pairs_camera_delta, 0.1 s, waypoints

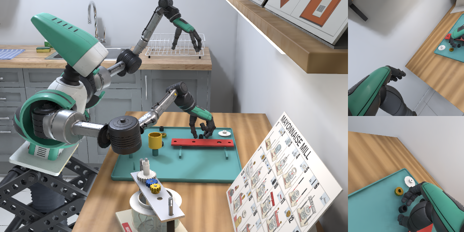R 106 73 1575, 0 93 36, 96 -11 28, 27, tips 15 26 124, 23 68 125, 6 68 125, -10 40 66, -21 39 60. L 52 -310 1840, -1 94 35, -92 -14 36, 96, tips 15 12 123, 21 -106 124, 4 -106 125, -13 -107 122, -28 -104 102. Base. Camera 640, 0 -94 -35

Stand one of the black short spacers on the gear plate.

R: position x=+0 y=+0 z=+0 rotation rx=+0.0 ry=+0.7 rz=+0.3 grip=-11 thumb thumb_x=+0 thumb_y=+5 thumb_z=+0 index index_x=+0 index_y=-6 index_z=+0 middle middle_x=+1 middle_y=-6 middle_z=+0 ring ring_x=+0 ring_y=+0 ring_z=+0 little little_x=+0 little_y=+0 little_z=+0 | L: position x=+0 y=-1 z=+0 rotation rx=-0.2 ry=-0.4 rz=-0.2 | base forward=+0 left=+0 turn_left=+0.0
